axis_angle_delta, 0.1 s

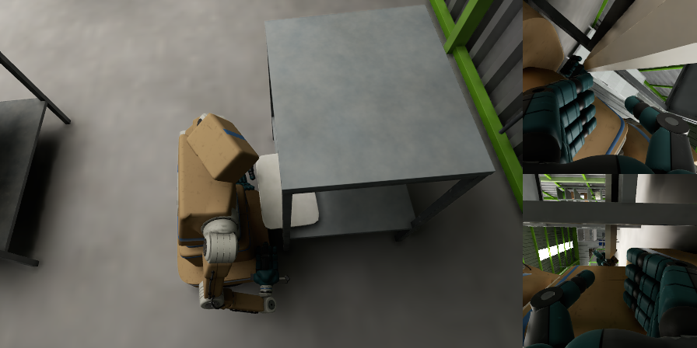R 234 -139 297, 12 99 0, 0 0 -100, 52, tips 0 -40 180, 43 38 184, 14 38 184, -14 38 184, -43 38 184. L 184 226 344, 42 -90 15, 55 38 75, 52, tips 0 40 180, 43 -38 184, 14 -38 184, -14 -38 184, -43 -38 184. Camera 275 -513 1951, -1 43 -90, 99 -12 -7

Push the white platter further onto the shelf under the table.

right position: 0.0 0.0 0.0; rotation: 0.13 -0.24 0.96 0.1; gripper: 5.2; thumb: 0.0 -0.1 0.0; index: 0.0 0.0 0.0; middle: 0.0 0.0 0.0; ring: 0.0 0.0 0.0; little: 0.0 0.0 0.0
left position: 0.3 -0.9 0.9; rotation: -0.49 0.87 0.00 6.6; gripper: 5.2; thumb: 0.0 0.0 0.0; index: 0.0 0.0 0.0; middle: 0.0 0.0 0.0; ring: 0.0 0.0 0.0; little: 0.0 0.0 0.0
